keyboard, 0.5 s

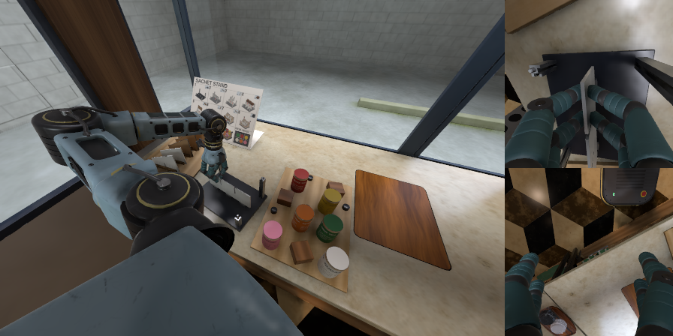R 427 235 -184, 0 100 0, -57 0 82, 112, tips 19 -66 131, 19 66 131, -19 66 131, -19 -66 131. L -146 487 439, -11 98 -14, 63 18 76, 0, tips 19 4 129, 19 -9 132, -19 -7 132, -19 7 130. Base. Head 55 45. Camera 568, 0 71 71, 100 0 0

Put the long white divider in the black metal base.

L> f7
